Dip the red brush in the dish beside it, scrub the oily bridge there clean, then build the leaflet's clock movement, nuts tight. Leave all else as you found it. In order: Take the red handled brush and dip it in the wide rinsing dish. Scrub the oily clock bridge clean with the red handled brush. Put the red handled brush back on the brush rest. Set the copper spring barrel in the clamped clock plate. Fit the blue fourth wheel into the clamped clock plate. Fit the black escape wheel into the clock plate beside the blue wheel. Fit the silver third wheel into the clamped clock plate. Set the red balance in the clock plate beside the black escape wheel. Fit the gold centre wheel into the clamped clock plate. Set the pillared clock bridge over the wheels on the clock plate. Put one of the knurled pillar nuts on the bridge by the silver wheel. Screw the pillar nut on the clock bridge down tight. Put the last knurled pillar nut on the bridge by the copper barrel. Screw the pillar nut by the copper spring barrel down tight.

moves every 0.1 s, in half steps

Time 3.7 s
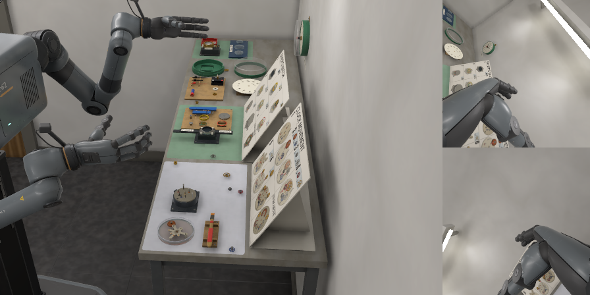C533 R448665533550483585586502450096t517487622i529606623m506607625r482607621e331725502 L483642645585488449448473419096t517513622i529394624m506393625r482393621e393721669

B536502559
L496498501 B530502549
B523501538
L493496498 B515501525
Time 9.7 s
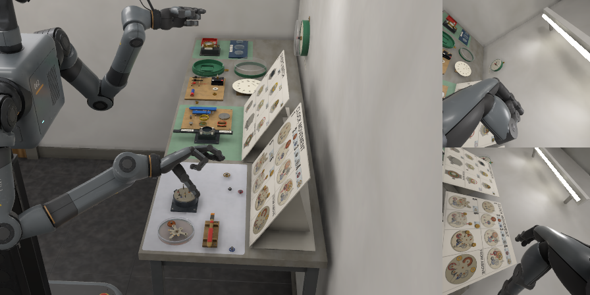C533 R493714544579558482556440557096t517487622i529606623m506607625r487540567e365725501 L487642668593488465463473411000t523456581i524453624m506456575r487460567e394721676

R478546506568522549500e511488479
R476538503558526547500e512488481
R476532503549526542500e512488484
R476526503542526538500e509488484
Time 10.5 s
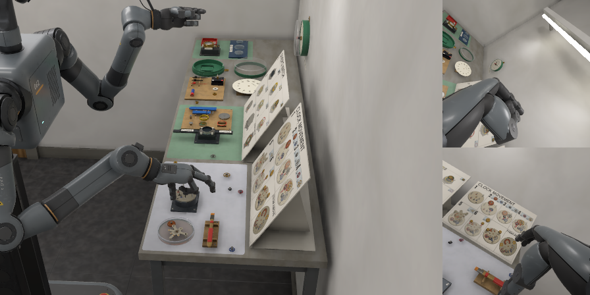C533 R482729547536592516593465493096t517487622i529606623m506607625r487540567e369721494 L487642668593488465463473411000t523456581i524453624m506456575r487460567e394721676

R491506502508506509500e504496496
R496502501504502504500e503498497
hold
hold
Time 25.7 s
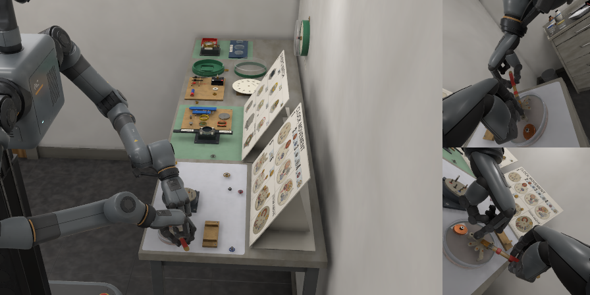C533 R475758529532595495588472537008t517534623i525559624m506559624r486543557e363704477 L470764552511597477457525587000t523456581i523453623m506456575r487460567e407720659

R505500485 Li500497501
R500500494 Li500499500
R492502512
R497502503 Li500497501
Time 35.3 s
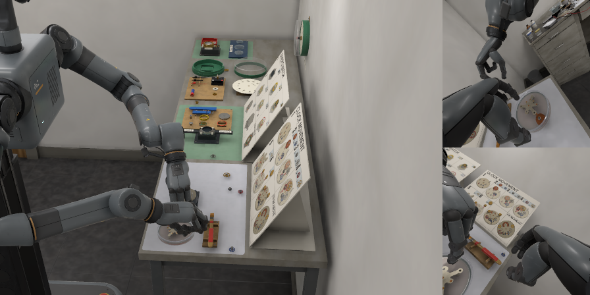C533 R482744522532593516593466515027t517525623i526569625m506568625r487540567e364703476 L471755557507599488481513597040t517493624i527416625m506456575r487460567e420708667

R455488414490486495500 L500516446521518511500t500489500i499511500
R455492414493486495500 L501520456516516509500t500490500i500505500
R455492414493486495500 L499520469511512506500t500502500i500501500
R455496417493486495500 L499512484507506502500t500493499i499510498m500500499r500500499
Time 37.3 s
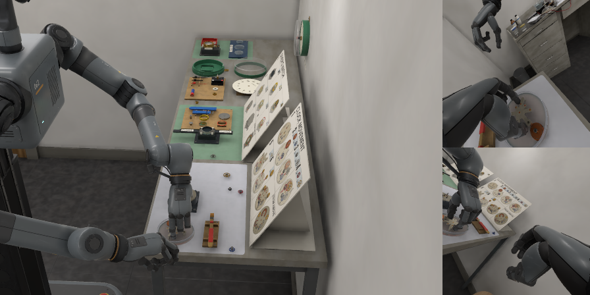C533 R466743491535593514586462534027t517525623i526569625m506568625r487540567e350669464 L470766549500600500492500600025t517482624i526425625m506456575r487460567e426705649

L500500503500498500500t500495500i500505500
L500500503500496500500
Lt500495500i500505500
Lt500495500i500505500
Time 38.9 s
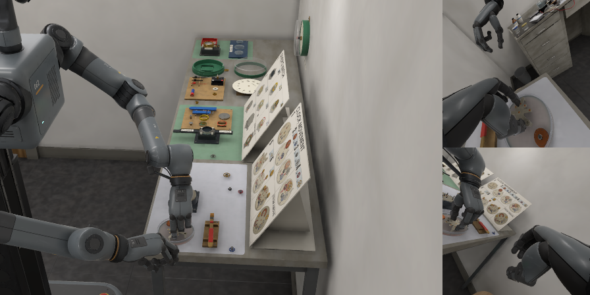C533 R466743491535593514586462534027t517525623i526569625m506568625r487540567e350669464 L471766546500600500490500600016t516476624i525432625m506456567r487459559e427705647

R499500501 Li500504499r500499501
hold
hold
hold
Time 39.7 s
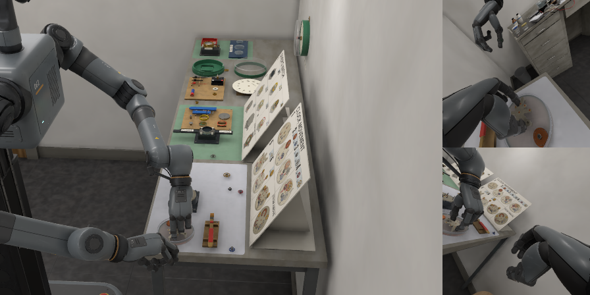C533 R466743491535593514586462534027t517525623i526569625m506568625r487540567e350669464 L471766546500600500490500599018t516478624i526431625m506456568r487458560e426705647

Lt500502500i500497500
Lt500503500i500497500
hold
Lt500501500m500500501r500500501
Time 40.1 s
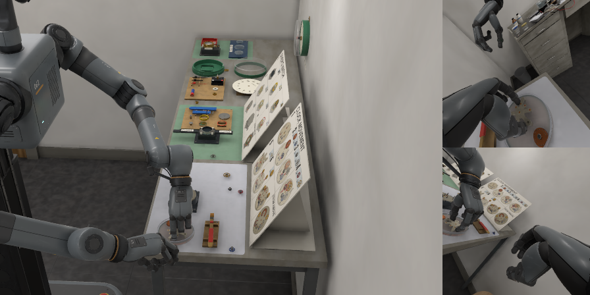C533 R466743491535593514586462534027t517525623i526569625m506568625r487540567e350669464 L471766546500600500490500599022t516480624i526428625m506456568r487458560e426705647

Lm500500503r500501503
Lm500500505r500501505
hold
Lm500500503r500500503
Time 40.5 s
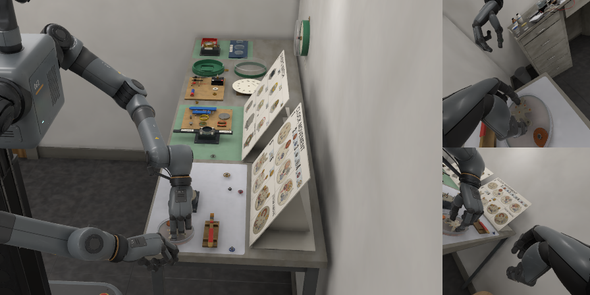C533 R466743491535593514586462534027t517525623i526569625m506568625r487540567e350669464 L471766546500600500490500599022t516480624i526428625m506456573r487459565e426705647

L500492500
L500482500m500500501e507490507
L500472500m500500501
L499466501
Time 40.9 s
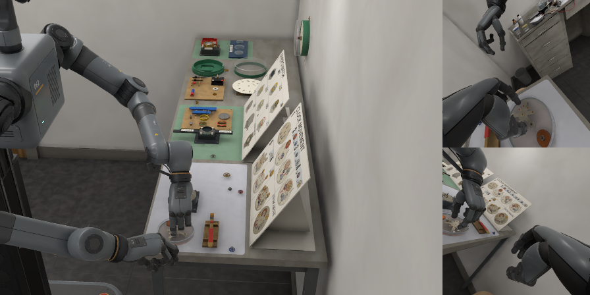C533 R466743491535593514586462534027t517525623i526569625m506568625r487540567e350669464 L471762546500600500490500599022t516480624i526428625m506456575r487459566e428703648

L499472501
L500486500
hold
hold
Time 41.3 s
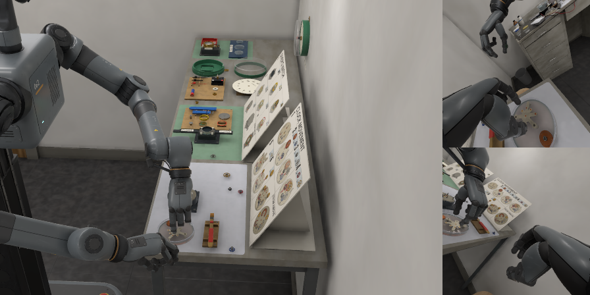C533 R466743491535593514586462534027t517525623i526569625m506568625r487540567e350669464 L471759546500600500490500599022t516480624i526428625m506456575r487459566e428702649

hold
hold
Rt500499501i500502501m500500499
Rt500491502i501511503m500492494
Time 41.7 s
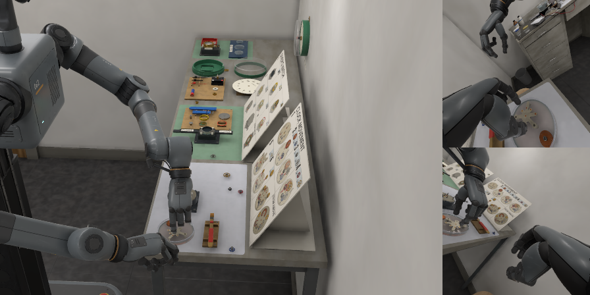C533 R466743491535593514586462534028t516524624i526570625m506568624r487540567e350669464 L471759546500600500490500599022t516480624i526428625m506456575r487459566e428702649

Rt500478502i502523502m500481479
Rt501469499i503528499m500477462
Rt500471496i502525496m500485460
Rt500482496m500495473
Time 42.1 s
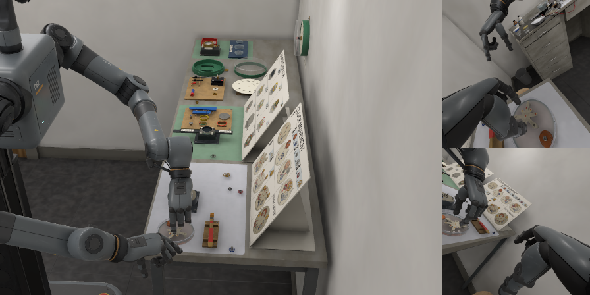C533 R466743491535593514586462534064t517492623i529602625m506544582r487540567e350669464 L471759546500600500490500599022t516480624i526428625m506456575r487459566e428702649

hold
Rm500500496
hold
hold
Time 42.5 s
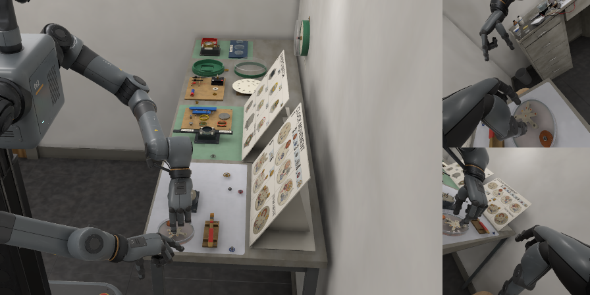C533 R466743491535593514586462534071t516487622i529605623m506544575r487540567e350669464 L471759546500600500490500599022t516480624i526428625m506456575r487459566e428702649

R500496524499500501500t500505502i499490502 L502480514497492500500
R499496552497502503500t500510502i498484502 L504462531497484500500
R494498578496506501500t500511502i498485501 L508456560494476500500
R495502593495508497500t500511501i499489500 L510460583493470498500
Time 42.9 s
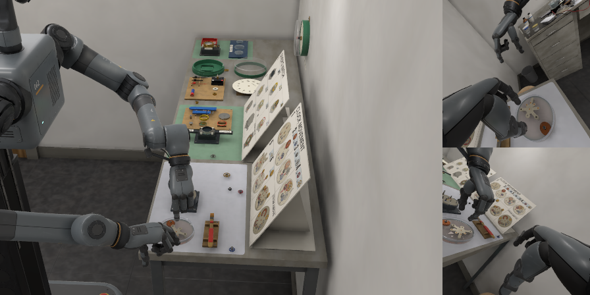C533 R465743503535593511587464532054t516496624i527589625m506544575r487540567e347676465 L472752555501600497476503597022t516480624i526428625m506456575r487459566e427703657

R493506600493508493500i499490500e475612544 L510468595493468498500
R494508602493508493500t500504499i499489500e483610553 L513474598493468498500
R496512600495508497500t500504498i499490499e497600556 L515478597493470498500
R497516599496506504500t500507499i499489499e516584553 L515482597493470498500
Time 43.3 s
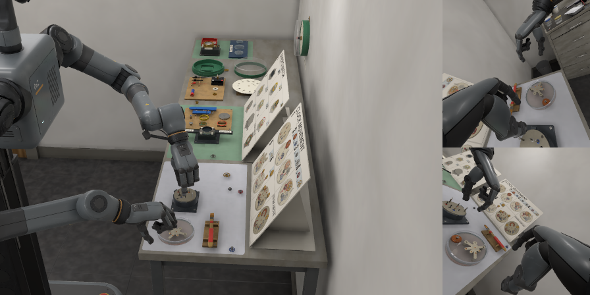C533 R464745525538592504588462529039t517505624i526576625m506544575r487540567e343700476 L475746577504600492454509588022t516480624i526428625m506456575r487459566e417705676

R499518598498506515500t500510500i499488500 L516486599495472497500
R500520596499506525500t500511500i499489500 L514490600495472497500
R501522588500508530500t500510500i499490500 L514490600495472497500
R501524579500506533500t500509500i499495500 L514492600496472496500
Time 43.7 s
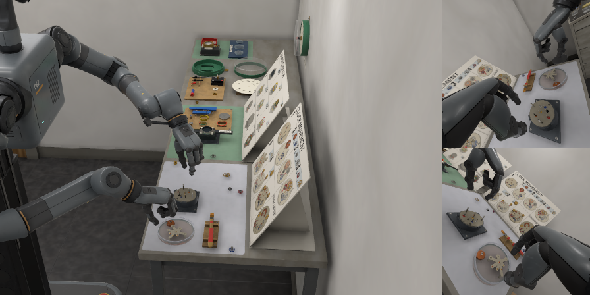C533 R463750545521598501595479524020t517517624i525563625m506544575r487540567e355712484 L478743599509599489437515576022t516480624i526428625m506456575r487459566e405704691

R500530575500506533500t500510500i500496500 L513494598496472496500
R499534568500506530500t500511500 L513496598496472496500
R499534552499504523500i500499500 L514498600495472494500
R500532533499502514500t501508498i499490497m500500499r500500499 L514500600495470494500
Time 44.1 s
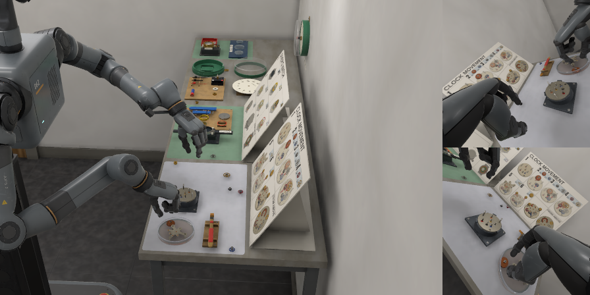C533 R462757558502600500598498521008t517528624i525561625m506544575r487540567e369719493 L481742621516598487422520560022t516480624i526428625m506456575r487459566e391701702

R499520514500502506500t500501500i500500501m500499500r500501500 L512502594496472496500
Rt500502499i500498499m500499500 L511504587499474496500
Rt501512497i500491496m500500498r500500498 L512506570499480496500
Rt499502500i500503500m500501500r500499500 L509508549499486496500
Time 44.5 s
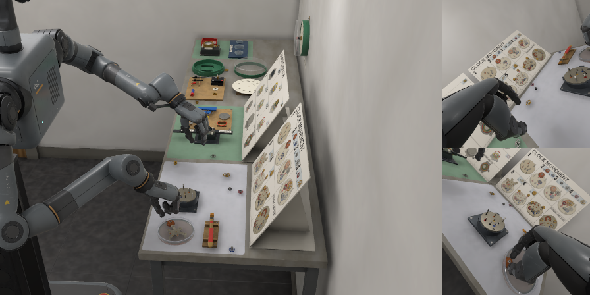C533 R462759559500600500598500520000t518536622i524552622m506543574r487541566e370721495 L484743638521597488414524545022t516480624i526428625m506456575r487459566e380699706

Rt499499501 L504506526
Rr500500501
Rt500498501
hold
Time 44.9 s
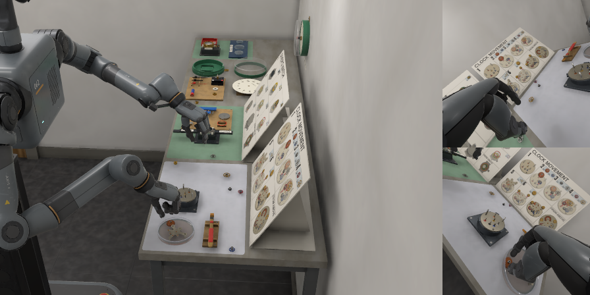C533 R462759559500600500598500520004t517532623i525561625m506544575r487540566e370721495 L484744640522597489413524544022t516480624i526428625m506456575r487459566e378699707

R500500500 L500500500
hold
hold
R509510498
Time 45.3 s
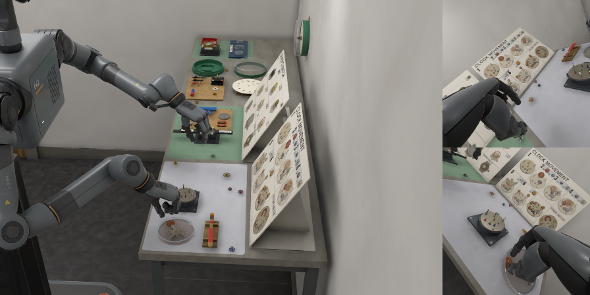C533 R463759559500600500598500520004t517532624i525561625m506544575r487540566e370721495 L484744640522597489413524544022t516480624i526428625m506456575r487459566e379699707

R516522494
R514526495
R506524497
R500514500
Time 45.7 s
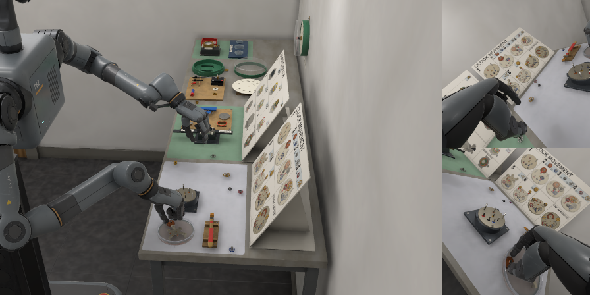C533 R465765558500600500598500520004t517532624i525561625m506544575r487540566e371721496 L484744640522597489413524544022t516480624i526428625m506456575r487459566e379699707

hold
R500500500
hold
hold
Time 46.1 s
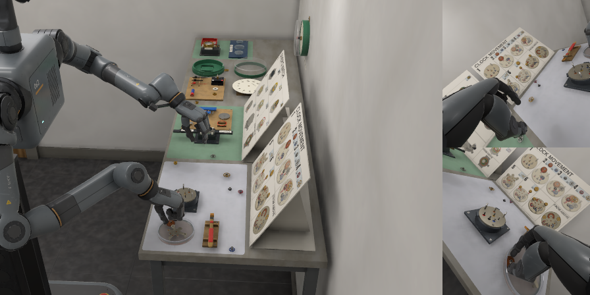C533 R465765558500600500598500520004t517532624i525561625m506544575r487540566e371721496 L484744640522597489413524544022t516480624i526428625m506456575r487459566e379699707

hold
R500504500
R500510500
hold
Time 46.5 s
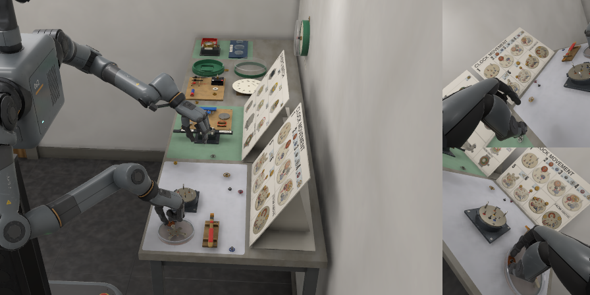C533 R465766558500600500598500520004t517532624i525561625m506544575r487540566e371721496 L484744640522597489413524544022t516480624i526428625m506456575r487459566e379699707

R500504500
R500502500501500501500
hold
hold
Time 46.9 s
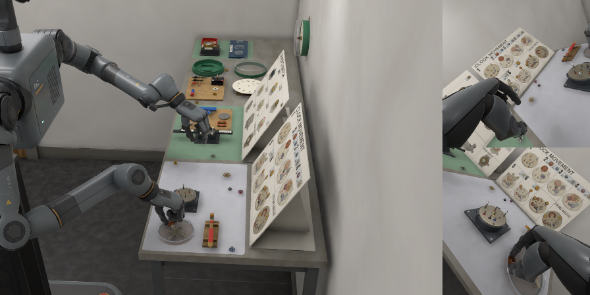C533 R465766558500600500598500520004t517532624i525561625m506544575r487540566e371721496 L484744640522597489413524544022t516480624i526428625m506456575r487459566e379699707

R500500500t500503500i500498500
R500498500t500506500i500496500
hold
Rt500506500i499495500
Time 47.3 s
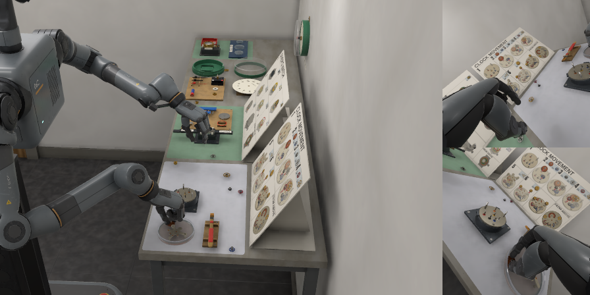C533 R465766558500600500598500520000t516536624i524558625m506544575r487540566e371721496 L484744640522597489413524544022t516480624i526428625m506456575r487459566e379699707

Rt500505500i499495500
Rt501502499i500498499
Rt501506497i499494497m500500498r500500498
Rt502507497i500493497m500500497r500500497
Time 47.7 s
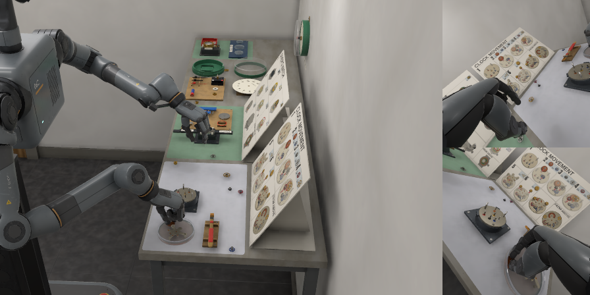C533 R465766558500600500598500520000t516537623i524557625m506544574r487540565e371721496 L484744640522597489413524544022t516480624i526428625m506456575r487459566e379699707

hold
R500500500m500500497r500500497
R500498500t501508498m500500497r500500497
R500496500m500500497
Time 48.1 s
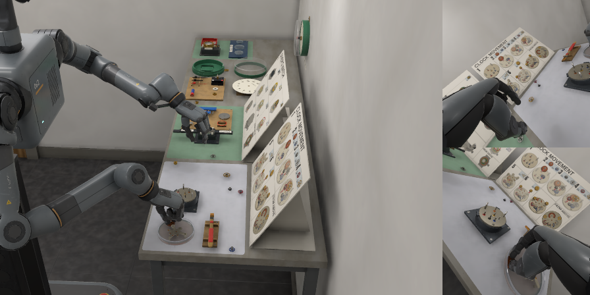C533 R465765558500600500598500520000t516537623i524557625m506544570r487540562e371721496 L484744640522597489413524544022t516480624i526428625m506456575r487459566e379699707

R500490500m500500497r500500497
R503478503500494497500
R504466510500486497500m500500497r500501497
R509464522500478494500
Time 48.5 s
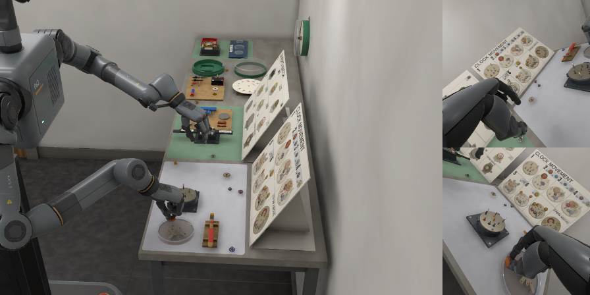C533 R466760560501600500596499527000t516538624i524557625m506544566r487541558e372720495 L484744640522597489413524544022t516480624i526428625m506456575r487459566e379699707

R514466531502470490500m500500497r500501498
R516472536503466489500
R516476539504466486500
R516480539502468487500m500501499r500501499
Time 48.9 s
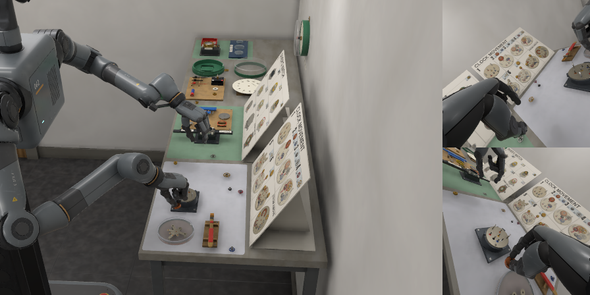C533 R469754568510599504586489550000t516538624i524557625m506544564r487542557e378717492 L484744640522597489413524544022t516480624i526428625m506456575r487459566e379699707

R516482542501466489500
R519484545497464494500
R522484545496466498500
R522488545494466505500
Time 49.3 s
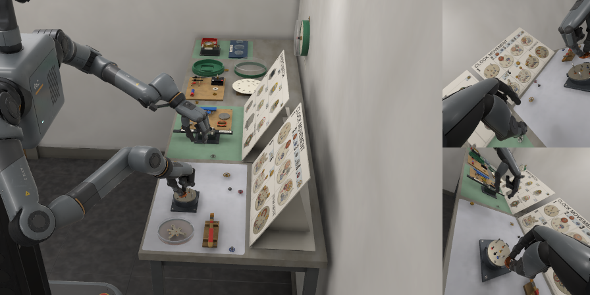C533 R474751578512599504570489570000t516538624i524557625m506545563r486542556e389713492 L484744640522597489413524544022t516480624i526428625m506456575r487459566e379699707

R520492544494466511500
R520492541495466512500
R519494539495466512500
R518498535495468510500
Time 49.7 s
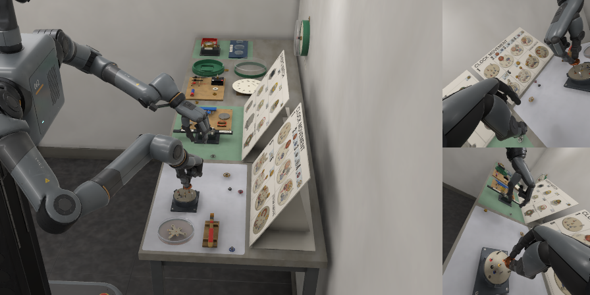C533 R478750586503600501550498587000t516538624i524557625m506545563r486542556e405706497 L484744640522597489413524544022t516480624i526428625m506456575r487459566e379699707

R513502529498470507500
R506502516498482504500
R501500504
hold
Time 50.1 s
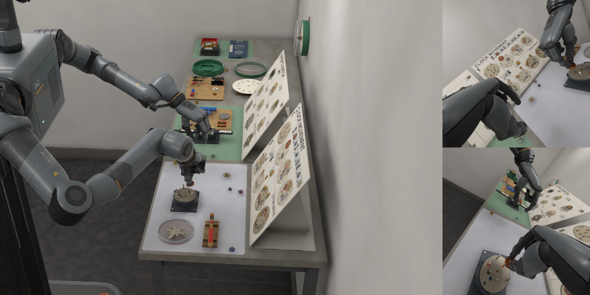C533 R479750589500600500540500592000t516538624i524557625m506545563r486542556e411703501 L484744640522597489413524544022t516480624i526428625m506456575r487459566e379699707

R499500499501500499500
R500500500
hold
hold
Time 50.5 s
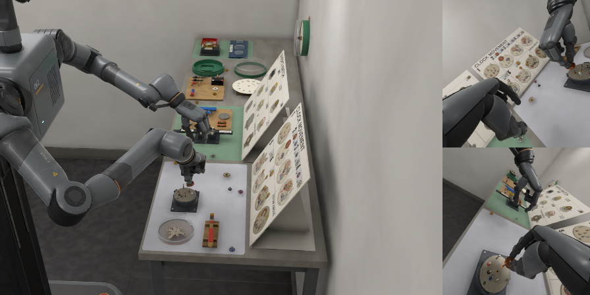C533 R479750589501600500540500592000t516538624i524557625m506545563r486542556e411703500 L484744640522597489413524544022t516480624i526428625m506456575r487459566e379699707

hold
R496512498503500506500
R493522495502500509500
R496516496501500507500
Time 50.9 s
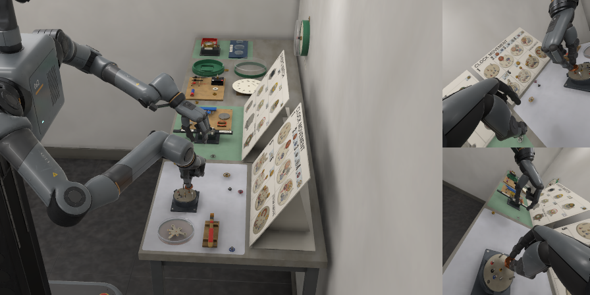C533 R478753589496600501540500592000t516538624i524557625m506545563r486542556e410704501 L484744640522597489413524544022t516480624i526428625m506456575r487459566e379699707

hold
hold
hold
hold
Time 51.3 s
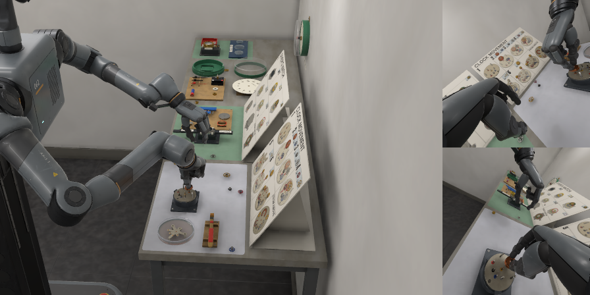C533 R478753589496600501540501592000t516538624i524557625m506545563r486542556e411704501 L484744640522597489413524544022t516480624i526428625m506456575r487459566e379699707

hold
hold
R500502500503500500500
R501504501
